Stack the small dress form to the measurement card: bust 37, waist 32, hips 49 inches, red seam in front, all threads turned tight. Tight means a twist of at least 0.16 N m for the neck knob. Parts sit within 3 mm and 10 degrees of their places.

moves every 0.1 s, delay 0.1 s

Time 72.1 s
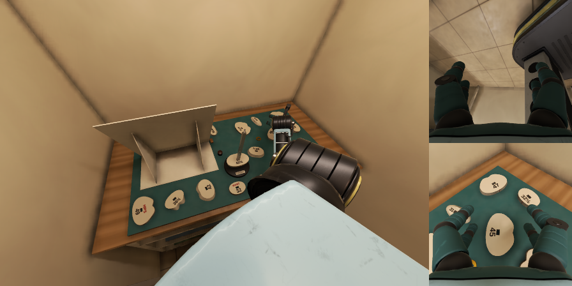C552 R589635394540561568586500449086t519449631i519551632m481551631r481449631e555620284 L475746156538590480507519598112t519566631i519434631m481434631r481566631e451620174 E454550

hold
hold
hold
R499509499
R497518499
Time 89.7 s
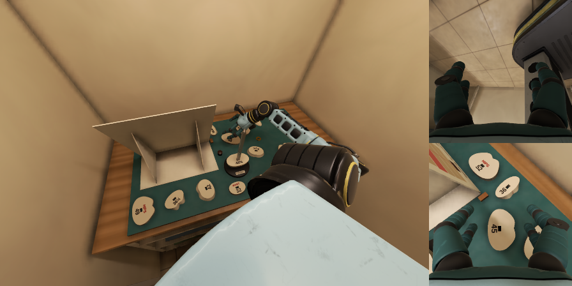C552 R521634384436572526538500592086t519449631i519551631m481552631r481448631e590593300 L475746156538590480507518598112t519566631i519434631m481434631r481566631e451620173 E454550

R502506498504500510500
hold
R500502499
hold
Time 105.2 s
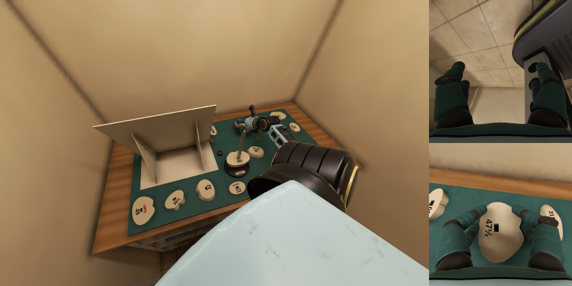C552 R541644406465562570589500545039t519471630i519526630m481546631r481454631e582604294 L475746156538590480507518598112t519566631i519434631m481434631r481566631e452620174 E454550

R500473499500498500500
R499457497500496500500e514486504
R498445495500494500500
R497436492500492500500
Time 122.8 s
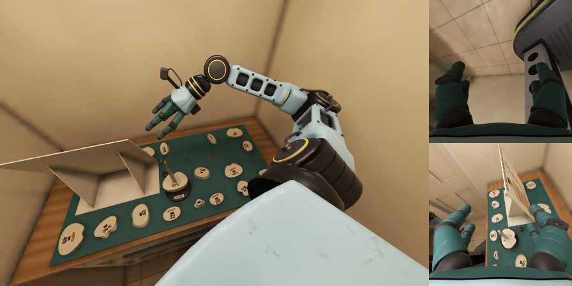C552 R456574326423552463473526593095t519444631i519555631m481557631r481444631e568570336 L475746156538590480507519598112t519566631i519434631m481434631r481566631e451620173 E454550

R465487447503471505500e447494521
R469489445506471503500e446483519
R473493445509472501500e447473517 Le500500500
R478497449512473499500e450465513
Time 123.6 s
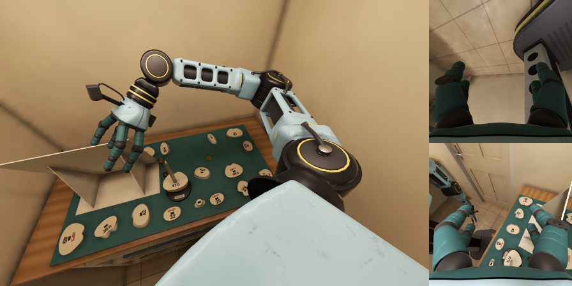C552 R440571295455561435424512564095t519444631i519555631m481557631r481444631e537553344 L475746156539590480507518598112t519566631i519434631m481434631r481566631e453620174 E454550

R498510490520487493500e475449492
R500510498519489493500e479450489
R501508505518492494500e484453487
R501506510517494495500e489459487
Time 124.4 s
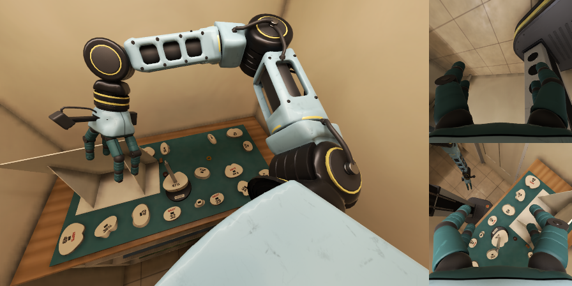C552 R440576295475585454413502550095t519444631i519555631m481557631r481444631e527528339 L475746156539590480507518598112t519566631i519434631m481434631r481566631e452620174 E454550

R502500506 Le499500500
R501499503503500499500
hold
hold
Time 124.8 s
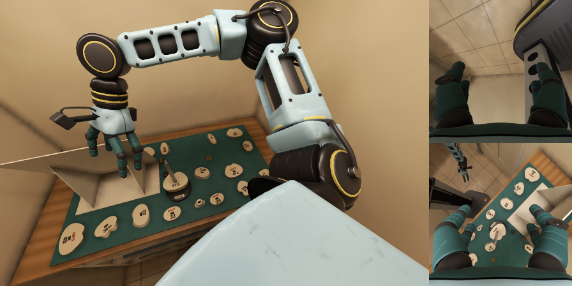C552 R440577298477589460413500549095t519444631i519555631m481557631r481444631e527524337 L475746156539590480507518598112t519566631i519434631m481434631r481566631e452620174 E454550

hold
hold
hold
R503500499
hold
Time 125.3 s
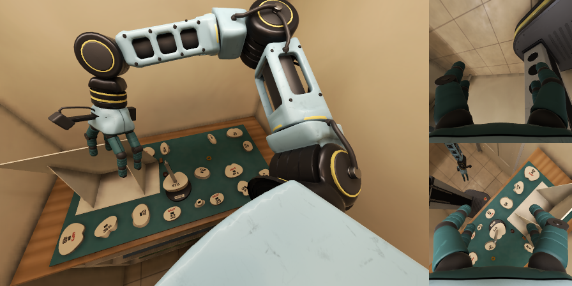C552 R440576298477589461413500550095t519444631i519555631m481557631r481444631e527524336 L475746156539590480507518598112t519566631i519434631m481434631r481566631e452620174 E454550

hold
hold
hold
B501501500
B504507500
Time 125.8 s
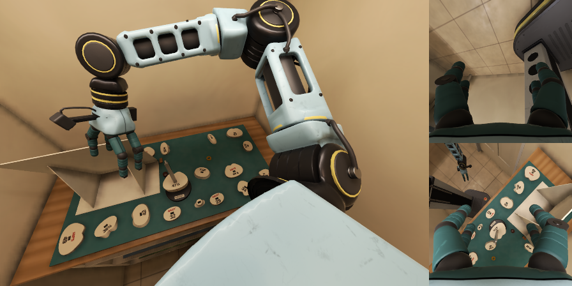C552 R440576298477589461413500550095t519444631i519555631m481557631r481444631e527524336 L475746156539590480507518598112t519566631i519434631m481434631r481566631e452620174 E454550

B509517500
B516529500
B522540500
B526548500
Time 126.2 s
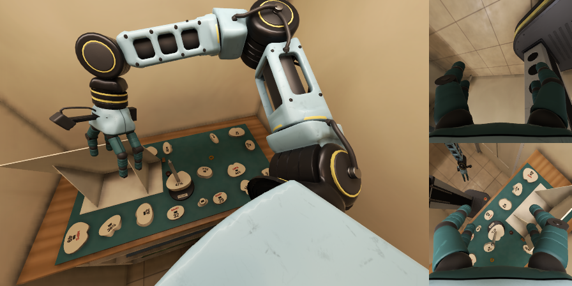C552 R439576298477589461413499550095t519444631i519555631m481557631r481444631e522524335 L473745155538590480507519598112t519566631i519434631m481434631r481566631e447620172 E454550

B529554500
B531557500
B531558500
B530555500
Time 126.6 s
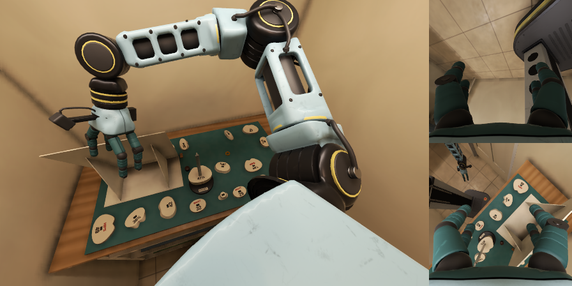C552 R440577298477589461413500550095t519444631i519555631m481557631r481444631e527524337 L475746156539590480507518598112t519566631i519434631m481434631r481566631e452620174 E454550

B527550500
B523542500
B518533500
B513523500
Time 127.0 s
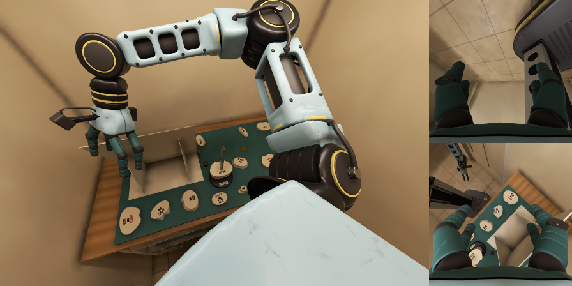C551 R441577298478589461413500550095t519444631i519555631m481557631r481444631e528524337 L476746156539590480507518598112t519566631i519434631m481434631r481566631e452620174 E454550

B506511500
hold
hold
hold
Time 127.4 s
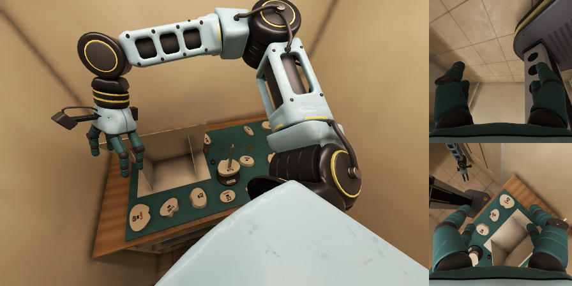C551 R441577298478589461413500550095t519444631i519555631m481557631r481444631e530524337 L476746156539590480507518598112t519566631i519434631m481434631r481566631e454620174 E454550

hold
hold
hold
hold
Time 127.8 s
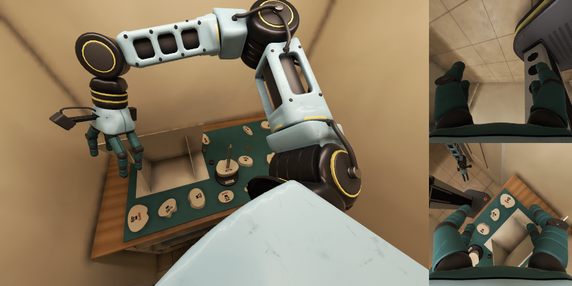C552 R440576298477589461413500550095t519444631i519555631m481557631r481444631e527524336 L475746156538590480507518598112t519566631i519434631m481434631r481566631e452620174 E454550

hold
R503499500
hold
hold
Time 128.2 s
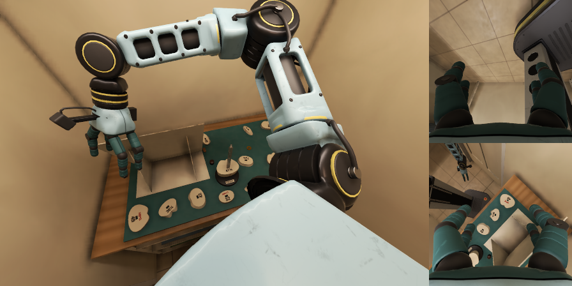C552 R440576298477589461413500550095t519444631i519555631m481557631r481444631e527524336 L475746156538590480507518598112t519566631i519434631m481434631r481566631e452620174 E454550

hold
R501501499 L500501500e500501500
R502506499e500507500 L501507499e500507500
R502515499e500516500 L501516499e500516500
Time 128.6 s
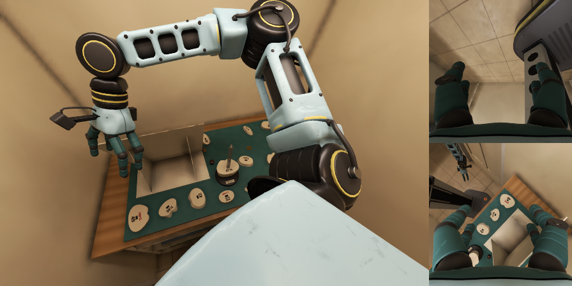C552 R440577298477589461413500550095t519444631i519555631m481557631r481444631e527524337 L475746156539590480507518598112t519566631i519434631m481434631r481566631e452620174 E454550

R501525499e500525500 L501526500e509527510
R501532500e499530501 L500533500e517533521
R500535500e499532501 L501536499e516534520
R501533500e500532501 L502534499e510533512
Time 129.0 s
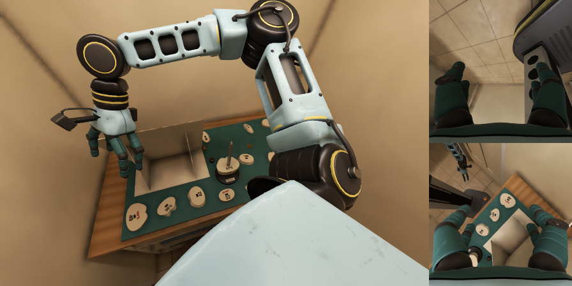C552 R440577298477589461413500550095t519444631i519555631m481557631r481444631e527524337 L475746156538590480507518598112t519566631i519434631m481434631r481566631e454621176 E454550

R501528499e500530500 L501530499e498529497
R501519499e501523499 L500522499e483520479
hold
hold
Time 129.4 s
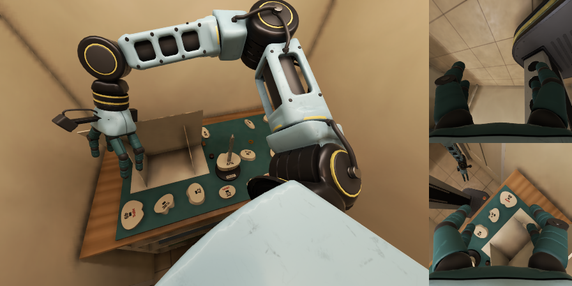C552 R440577298477589461413500550095t519444631i519555631m481557631r481444631e527524336 L475746156538590480507519598112t519566631i519434631m481434631r481566631e455621177 E454550

R501500499
L501499499
hold
hold
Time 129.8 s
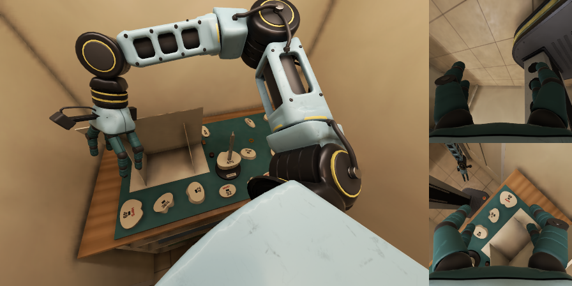C552 R440576298477589461413500550095t519444631i519555631m481557631r481444631e527524336 L475746156538590480507519598112t519566631i519434631m481434631r481566631e452620173 E454550

R497512495501496500500
R492524491502492499500
R486539487503486498500
R481548484504481498500
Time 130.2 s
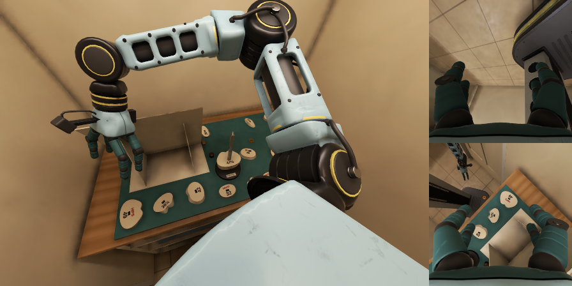C552 R439579297479590461412500547095t519444631i519555631m481557631r481444631e525525336 L475746156538590480507518598112t519566631i519434631m481434631r481566631e452620173 E454550

R479553482505477498500e453520491
R479554481506476499500e452521487
R480553481506475500500e453523484
R481552482506475500500e455526482
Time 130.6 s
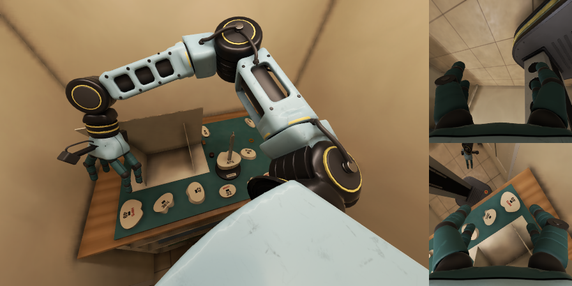C552 R433597291492592462403501522095t519444631i519555631m481557631r481444631e507533333 L475746156539590480507518598112t519566631i519434631m481434631r481566631e452620173 E454550

R482551483506475500500e457528480
R483551485506475501500e460529478
R484552485506475501500e463530476
R484553486506475502500e465531474
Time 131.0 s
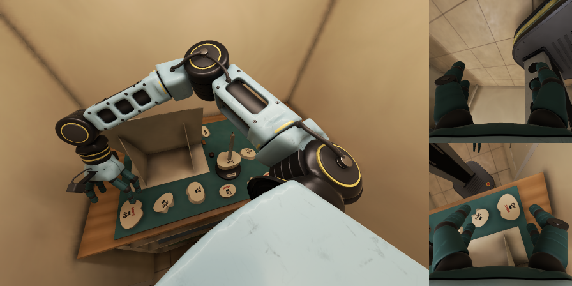C552 R427614286502594467400501494095t519444631i519555631m481557631r481444631e494542326 L475746156539590480507518598112t519566631i519434631m481434631r481566631e452620173 E454550

R486552487506477502500
R489550490506478502500
R493543493505482502500
R497535496504486502500
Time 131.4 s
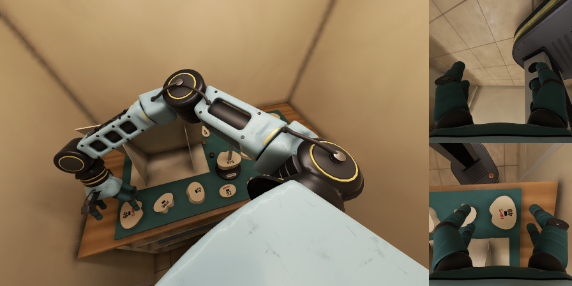C552 R423629283509596473404501471095t519444631i519555631m481557631r481444631e487550319 L475746156539590480507518598112t519566631i519434631m481434631r481566631e453620174 E454550

R499523498
R501512500502496501500
R501504500501498501500
hold
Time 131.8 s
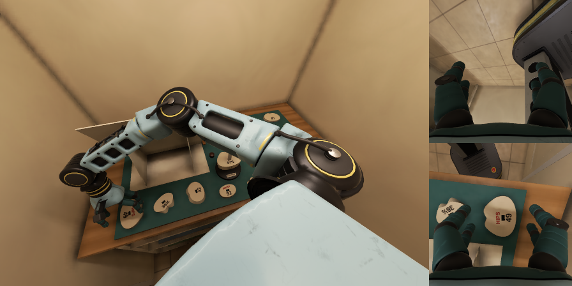C552 R421639282510597478408501460095t519444631i519555631m481557631r481444631e483556315 L475746156539590480507518598112t519566631i519434631m481434631r481566631e453620174 E454550

hold
hold
R502507499
R503516499500501501500
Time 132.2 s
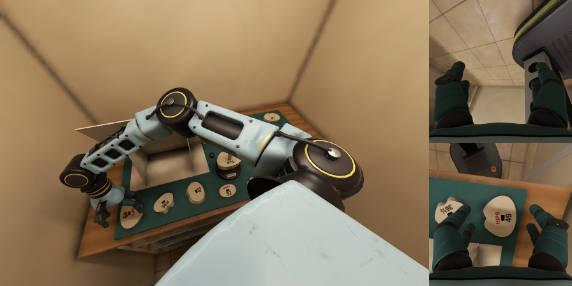C552 R421639282510597478409500459095t519444631i519555631m481557631r481444631e483556315 L475746156539590480507518598112t519566631i519434631m481434631r481566631e453620174 E454550

R503525498e498513496
R503528499e497515494
R502526499e497515493
R502521500t500505500i500495500m500493501r500505500e498513495
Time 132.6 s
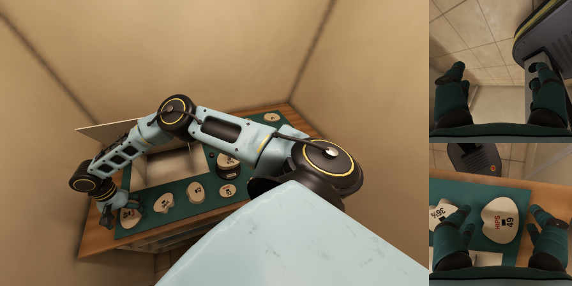C552 R422648281509597478409500460095t519444631i519555631m481557631r481444631e483561314 L475746156539590480507518598112t519566631i519434631m481434631r481566631e453620174 E454550

R502514500500500500500t500511500i500489500m500487501r500511500e498509496
R502508500t500511500m500488500r500511500 Le498500499
R501503500t500511500i500490500m500490500r500511500
R501501500t500511500i500489500m500502500r500499500
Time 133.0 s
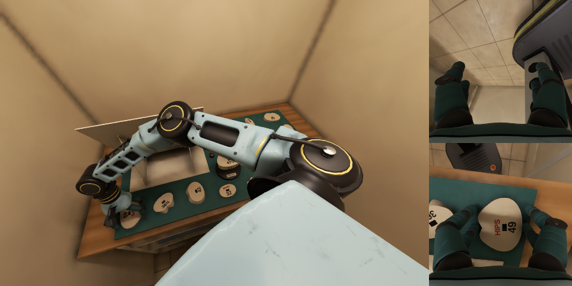C552 R422651281510597478409500460073t519456632i519545632m481547631r481452631e482563313 L475746156539590480507518598112t519566631i519434631m481434631r481566631e452620174 E454550

Rt500511500i500489500m500503500
Rt500511500i500489500
Rt500505500i500496500
Rt500504500i500495500
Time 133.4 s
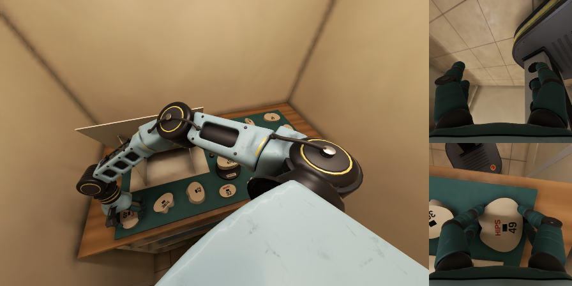C552 R422651281510597478409500460049t519469632i519534632m481550631r481451631e482563312 L475746156539590480507518598112t519566631i519434631m481434631r481566631e452620174 E454550

R501497500t500503499i500497499m500497500r500503500
R501495500t500506498i500491498m500491500r500509500
R501492500t500506498i500491498m500489500r500511500
R502489500t500505499r500510500
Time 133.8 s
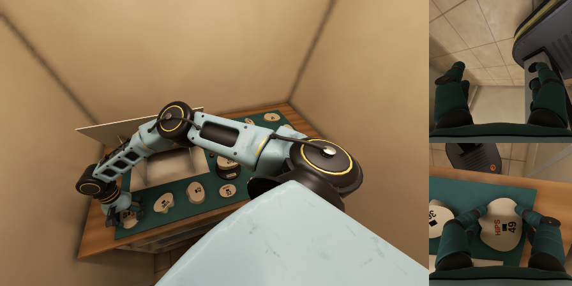C552 R422651281510597478409500460041t519473630i519530631m481547631r481453631e482563313 L475746156539590480507518598112t519566631i519434631m481434631r481566631e452620174 E454550

R502487500i500495499
R502490500t500504500i500495500m500490500r500509500
Rt500500501i500496500m500493500r500507500
R501497500t500493501i500506501m500499500r500501500
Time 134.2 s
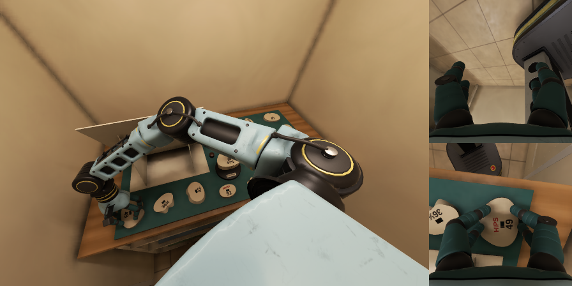C552 R422647281510597478409500460027t519478630i519521630m481537631r481464631e483560314 L475746156539590480507518598112t519566631i519434631m481434631r481566631e452620174 E454550

Rt500493501m500493500r500507500
Rt500493501i500509501m500495500r500504500
R502497500t500485501i500517501m500507500r500492500
R502494500t500474500i500527501m500522500r500478500
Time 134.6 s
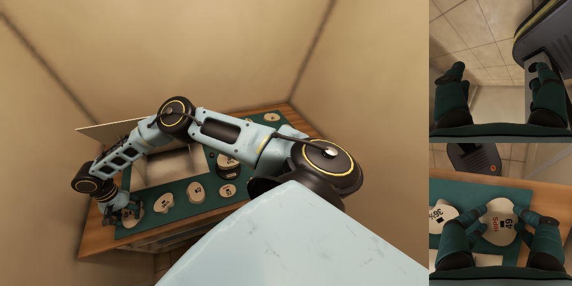C552 R422647281510597478409500460043t519470631i519529631m481533631r481468631e483560314 L475746156539590480507518598112t519566631i519434631m481434631r481566631e452620174 E454550

R502491500t500474500i500527500m500525500r500475500
R501489500
R501488500
R501488500
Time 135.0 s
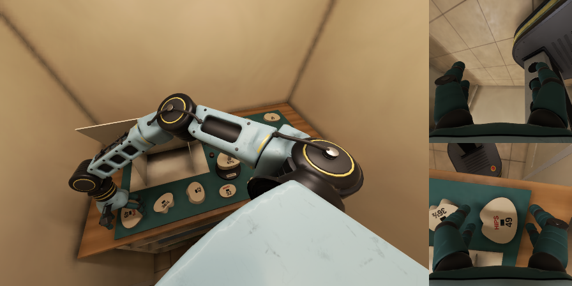C552 R422644281510597478409500460099t519442632i519557631m481557632r481443632e483558315 L475746156539590480507518598112t519566631i519434631m481434631r481566631e452620174 E454550

R501488500
R502488500
R502490500
hold
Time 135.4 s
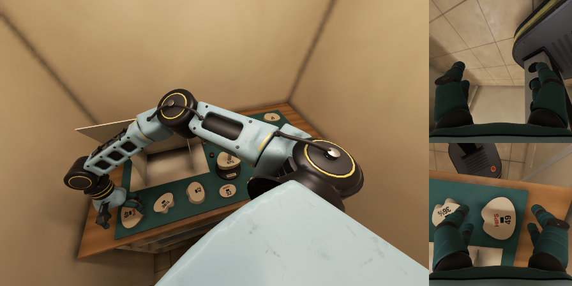C552 R422640281509597478409500460101t519441632i519558631m481558632r481442632e484556316 L475746156539590480507518598112t519566631i519434631m481434631r481566631e452620174 E454550

hold
hold
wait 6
R501496497500502500500
R501490491500506499500e500499500
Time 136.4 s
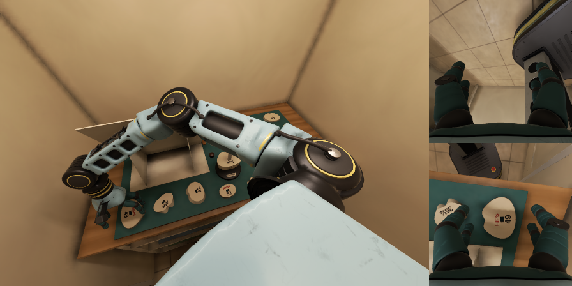C552 R422639281510597478408500460101t519441632i519558631m481558632r481442632e484556316 L475746156539590480507518598112t519566631i519434631m481434631r481566631e452620174 E454550

R500479483500513497500e500499501
R498468476501520496500e501501501
R497456472501527495500e502501502
R495444472502534496500e503502504
